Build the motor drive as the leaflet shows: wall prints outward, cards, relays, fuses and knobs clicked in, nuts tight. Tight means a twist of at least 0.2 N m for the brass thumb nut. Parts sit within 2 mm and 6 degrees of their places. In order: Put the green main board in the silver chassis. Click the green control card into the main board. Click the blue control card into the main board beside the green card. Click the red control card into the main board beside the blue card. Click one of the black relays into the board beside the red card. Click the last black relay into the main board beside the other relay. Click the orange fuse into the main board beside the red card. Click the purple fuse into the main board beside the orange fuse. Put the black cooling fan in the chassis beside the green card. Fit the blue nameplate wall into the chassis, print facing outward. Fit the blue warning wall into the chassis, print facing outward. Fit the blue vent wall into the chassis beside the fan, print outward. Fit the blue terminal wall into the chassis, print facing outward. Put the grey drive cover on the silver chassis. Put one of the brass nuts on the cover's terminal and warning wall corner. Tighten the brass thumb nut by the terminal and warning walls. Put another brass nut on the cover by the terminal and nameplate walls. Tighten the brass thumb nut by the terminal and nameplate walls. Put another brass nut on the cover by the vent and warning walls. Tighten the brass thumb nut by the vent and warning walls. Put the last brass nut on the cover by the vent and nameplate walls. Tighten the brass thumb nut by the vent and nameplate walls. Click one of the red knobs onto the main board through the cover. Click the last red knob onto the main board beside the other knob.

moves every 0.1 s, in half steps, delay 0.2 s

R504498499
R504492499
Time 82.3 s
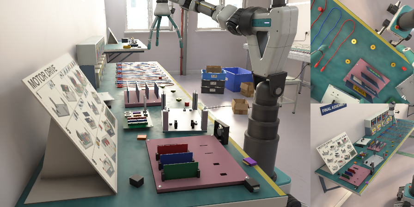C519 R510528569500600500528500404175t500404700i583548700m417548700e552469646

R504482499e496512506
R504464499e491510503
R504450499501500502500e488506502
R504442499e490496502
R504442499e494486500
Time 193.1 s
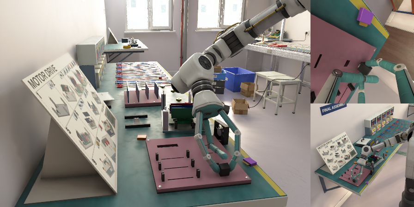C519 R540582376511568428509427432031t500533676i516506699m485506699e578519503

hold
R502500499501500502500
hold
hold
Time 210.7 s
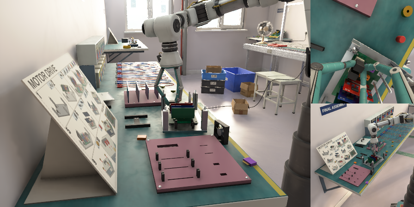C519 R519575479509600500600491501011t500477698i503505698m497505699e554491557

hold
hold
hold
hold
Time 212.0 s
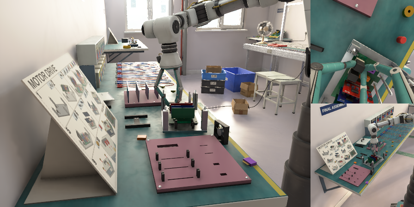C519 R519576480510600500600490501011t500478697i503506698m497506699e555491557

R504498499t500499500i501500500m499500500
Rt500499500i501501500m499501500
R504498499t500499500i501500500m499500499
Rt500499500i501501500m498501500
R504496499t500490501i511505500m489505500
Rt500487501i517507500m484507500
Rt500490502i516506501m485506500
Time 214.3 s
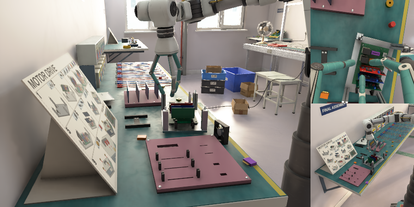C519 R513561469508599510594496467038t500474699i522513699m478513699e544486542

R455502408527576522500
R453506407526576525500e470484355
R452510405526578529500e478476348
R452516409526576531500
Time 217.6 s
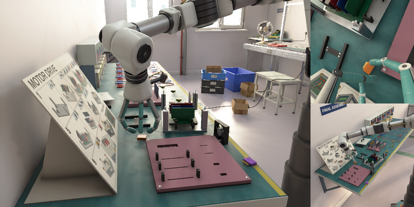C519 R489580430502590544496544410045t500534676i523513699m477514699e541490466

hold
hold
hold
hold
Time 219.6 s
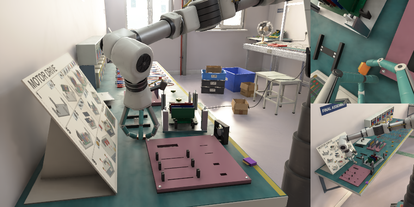C519 R489584430502590544496544410037t500534676i517507700m479509700e543492463

hold
hold
R504480499
R506466498498500501500
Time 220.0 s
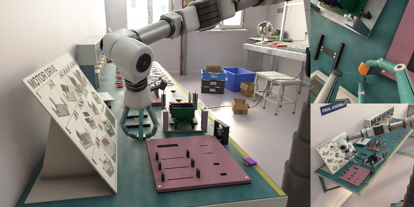C519 R489584430502590544496544410037t500534676i517507700m479509700e543492464

R516452496489500500500
R530452495480500497500
R545458494471498496500
R554468491464496494500
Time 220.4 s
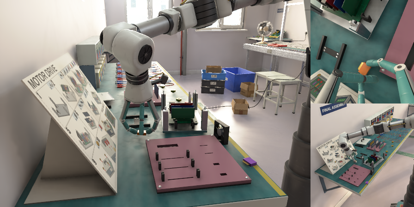C519 R490579429502591541496541409037t500534676i517508700m479509700e541490468

R560478489461496493500
R564484487457496492500
R573488484450494491500
R586490483442492492500
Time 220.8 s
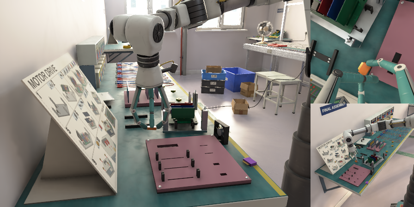C519 R499574426504598521499521402037t500534676i517508700m479509700e536491488

R591490481435492492500
R594490483435494492500
R586492483440494494500
R575494485447494494500
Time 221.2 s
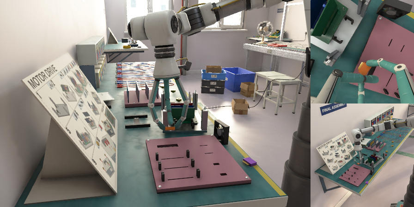C519 R514573421508599487504486401037t500534676i517508700m479509700e538498511

R568500483450494497500
R567508484452494496500
R565522485454496498500
R557532487459496498500
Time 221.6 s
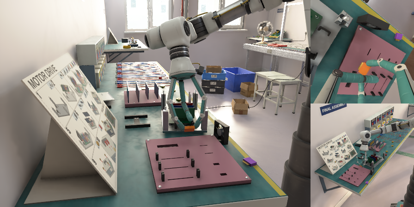C519 R527572416511589456506456411037t500534676i517508700m479509700e547508530

R541538489471498498500
R523536494
R509526497494500500500
hold
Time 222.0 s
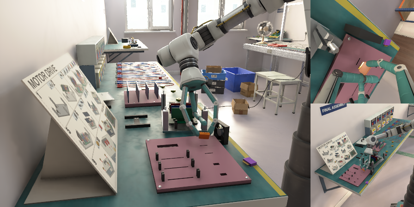C519 R536577413514577438507437423035t500534676i516509700m481509700e557516540

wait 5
R501498497
hold
hold
hold
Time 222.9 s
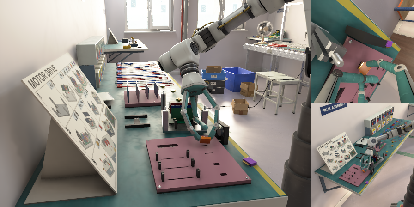C519 R536580413514576437507436424035t500534676i516509700m481509700e559519541

R503502497
R502504495499498503500
R502506493
R502504493
R502502493
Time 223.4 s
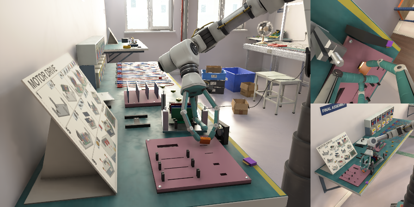C519 R536580413514576437508436424035t500534676i516509700m481509700e559519541

R502502493
R502502495
R500502496
R501502497
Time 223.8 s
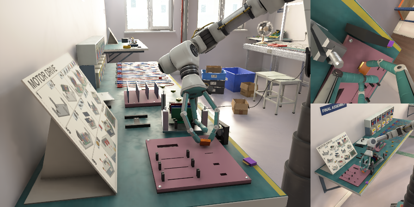C519 R536581412513576437509435424035t500534676i516509700m481509700e559519540

hold
R502500499501500502500
R502500499
R501502502501500504500
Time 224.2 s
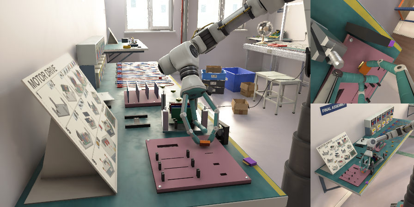C519 R536582411513576437509435424036t500534676i516509700m481509700e559520539

R501502504500500504500
R505500507500500504500
R505500509500500506500
R505502509500500506500
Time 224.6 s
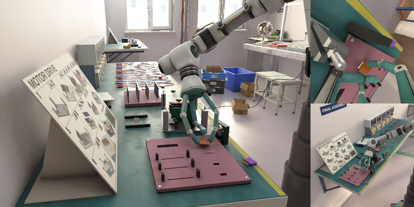C519 R535582411512577437510436424036t500534676i516510701m481509700e559520540

R505502509498500507500
R505502507
R504502505500500504500
hold
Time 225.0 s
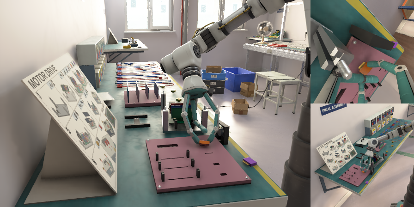C519 R536582413509577436512436424036t500534676i515511701m481509700e560519542

hold
hold
Ri507504500m493504500
hold
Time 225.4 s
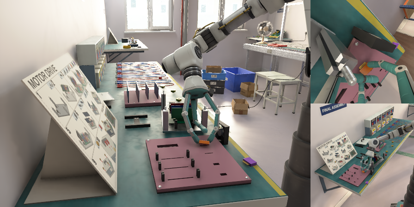C519 R536583414508576436513435425036t500534676i515512701m481509700e561519543

Ri507503499m493504500
Ri505501500m498502500
Ri502499500m501501500
Ri500499500m503500500
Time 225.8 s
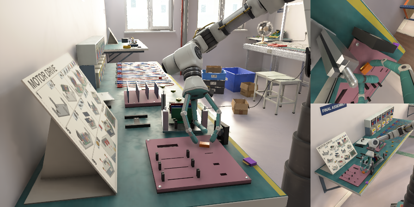C519 R536583414508577436513436425047t500534676i522515700m474513700e561519543

hold
Ri499499499
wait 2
R502484499
R501468497502500499500
R498448494512502498500
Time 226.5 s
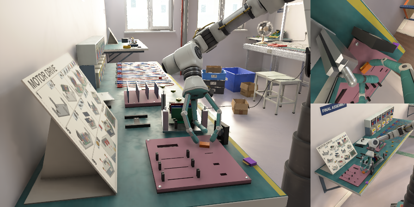C519 R536583414508576436513436425045t500534676i522514699m477513700e561519543

R494440489526506495500
R490444484540508492500
R487454481552510491500
R482462479559512491500
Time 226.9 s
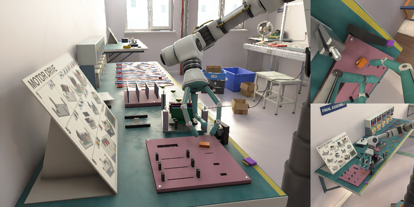C519 R535576414508580440511440421045t500534676i522514699m477513700e557516541

R481468477561514492500
R479472478564516494500
R481474477566516495500
R484476480559514498500
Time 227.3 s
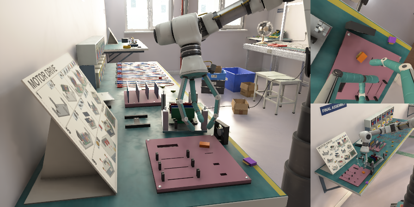C519 R532570412510594468503467405045t500534676i523514699m477513700e544507522

R488482485544510499500
R495488493526506501500
hold
hold
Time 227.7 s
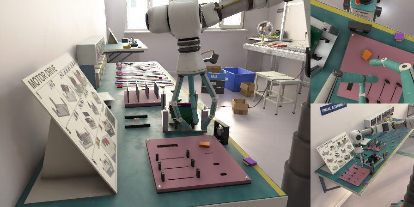C519 R529567411512599501494502400045t500534676i523514699m477513700e538498498

hold
hold
B499500500
B490501500
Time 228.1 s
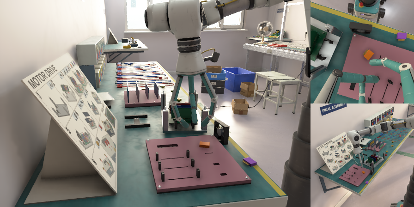C519 R528567411511599506493507400045t500534676i523514699m477513700e537497494

B477504500
B467507500
B468507500
R502498495 B480504500
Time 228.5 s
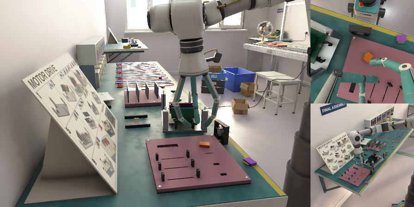C519 R532567412512599506493507400045t500534676i523514699m477513700e542497495

hold
hold
hold
hold
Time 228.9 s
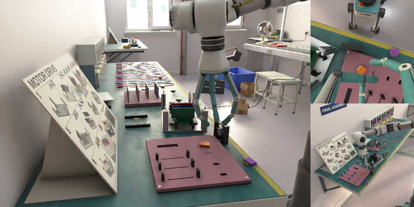C519 R543566412511599506493507400045t500534676i523514699m477513700e551497495

hold
hold
R500500496503500501500
R497506492515504501500
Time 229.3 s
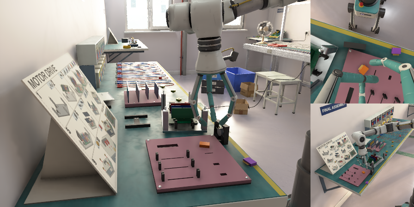C519 R542566413511599506493506400045t500534676i523514699m477513700e551497496

R493514486532508501500
R487524477549512501500
R483530472561514503500
R482530475562514505500
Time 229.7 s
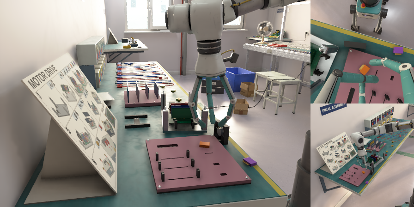C519 R541568413511599513491514401045t500534676i523514699m477513700e551496490

R485526478555512505500
R489516487540508504500
hold
R499500503508502504500
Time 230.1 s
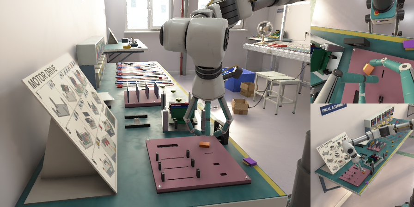C519 R538573410513588545483547413045t500534676i523514699m477513700e559492460

hold
hold
hold
hold
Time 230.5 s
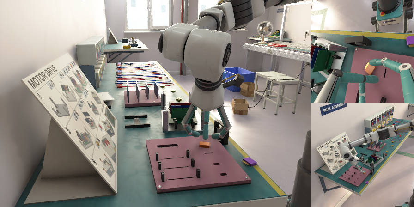C519 R537573410513584553481555419045t500534676i523514699m477513700e563491451

hold
hold
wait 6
R502514499
R502528499
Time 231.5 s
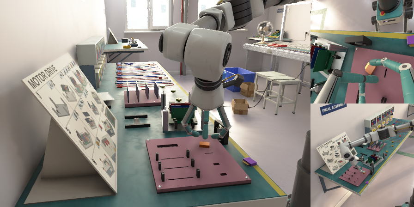C519 R537573410512584553481555419045t500534676i523514699m477513700e563491451

R503538501
R504536500
R504524500
hold
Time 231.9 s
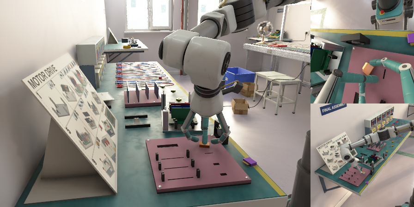C519 R537578410513584553481555419045t500534676i523514699m477513700e565493450

R502502499
Ri501500500
hold
Rm507497501
Ri495497502m509495499
Ri492496500m510495498
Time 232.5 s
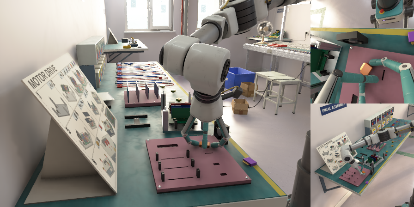C519 R537581410512584553481555418045t500534676i523513699m477513700e566494449

Rm511494497
Rm512495496
Rm512497497
Rm509500498
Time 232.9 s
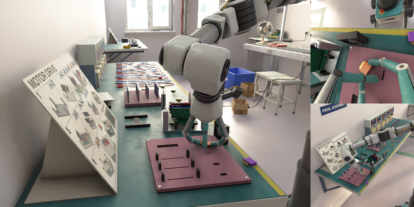C519 R536581410512584553481555418038t500534676i521511701m483508699e566494449

Ri492498498m507502499
Ri491497498
hold
hold
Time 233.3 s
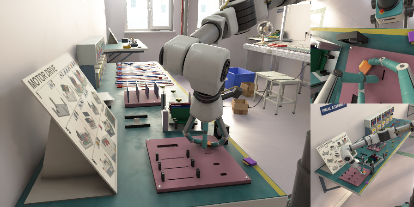C519 R536581410512584553481555419037t500534676i523510701m485506699e566494449

R504484499
R504470499498500501500
R502466499491498499500
R502472499484496497500
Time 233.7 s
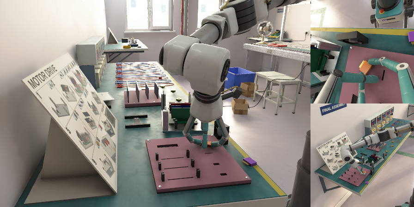C519 R537580410512584553481555419037t500534676i523510701m485507699e566494449

R502482499477496496500
R502488499471494496500
R501494497456490495500
R501494497442486494500
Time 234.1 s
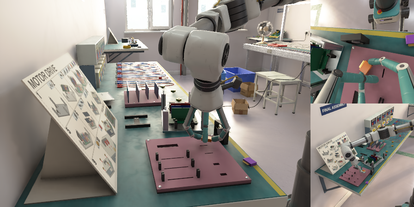C519 R536576410512588547483548414037t500534676i523510701m485507699e560493457

R501494497428484495500
R501494497420482496500
R501496497418482496500
R502496495419482500500
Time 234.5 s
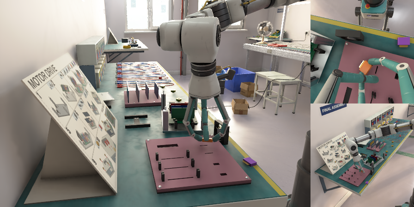C519 R536576407513597518491520402037t500534676i523510701m485507699e553496479

R500498496430484502500
R502500495442488504500
R502504495455490504500
R502510495463492503500
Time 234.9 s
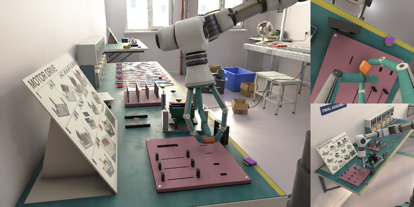C519 R536576404514595473502472404037t500534676i523510701m485507699e555507508

R500516496471494502500
R501524497480496503500
R503520497488498502500
hold
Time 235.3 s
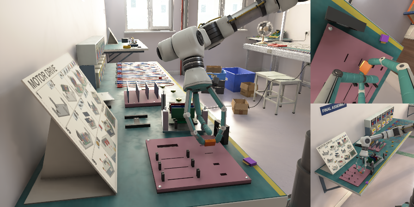C519 R536577402514586451507450414037t500534676i523510701m485507699e560514519

hold
hold
R501500497
R503502497
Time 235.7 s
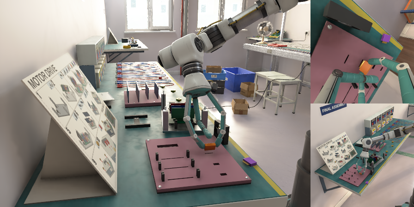C519 R536580401514584447508446416037t500534676i523510701m485507699e562517521

R502504495
R502504495
hold
hold
hold
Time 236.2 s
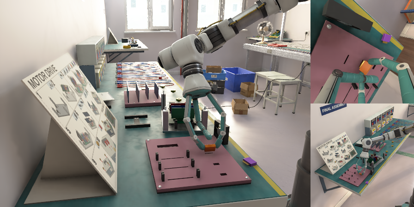C519 R536580401514584447508446416037t500534676i523510701m485507699e562517520

R501500497
R500500496
R500502494
hold
R502502495499498503500
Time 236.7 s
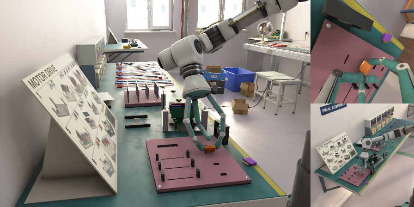C519 R536581400514584447508446416037t500534676i523510701m485507699e562517520

hold
R502500499
R503500501501500502500
R501500504
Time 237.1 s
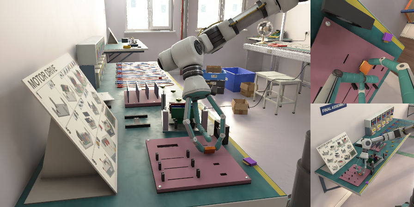C519 R536581400513583447509445417037t500534676i523510701m485507699e562517519

R504502505500500504500
R503502508500500506500
R505502509500500506500
R503502509500500506500
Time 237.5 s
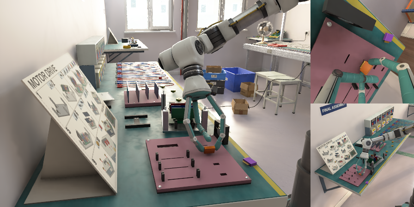C519 R536581400512584446510445417038t500534676i522511701m485508699e563517520

R505504509500500506500
R505504507500500506500
R505502502500500504500
R503500501
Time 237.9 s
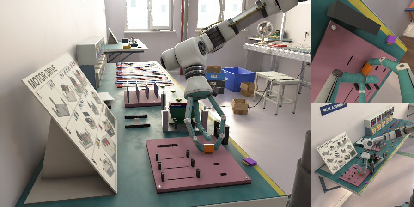C519 R536582402509584446512446417038t500534676i522510701m485508699e563517523

hold
hold
hold
R502496499502500499500
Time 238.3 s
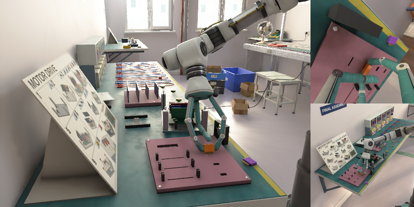C519 R536583402508584446513446417038t500534676i522510701m485508699e564518524

R502496499505498496500
R501496497506496493500
R499496498507496491500
hold
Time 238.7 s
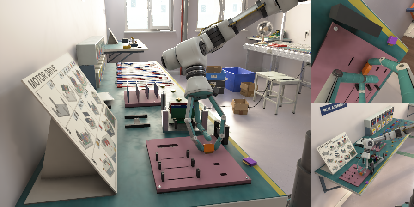C519 R536582403509585447513447416038t500534676i522509701m485508699e563517523

hold
hold
hold
R502498499499500498500
R501498497501502497500
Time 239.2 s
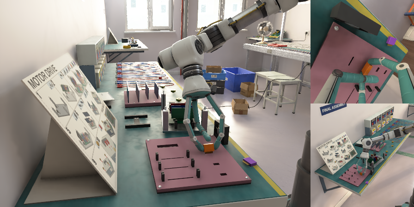C519 R536582403513585450512448415038t500534676i522509701m485508699e562516521

hold
R500498496
R501500497501500502500
R503500497500500504500
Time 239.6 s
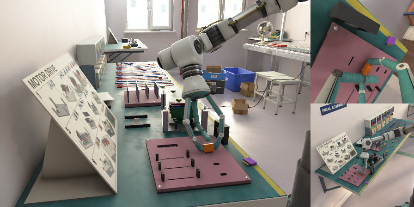C519 R536582403514585450511448415038t500534676i522509701m485508699e562516520

R505500496498500507500
R506500498498500507500
hold
hold
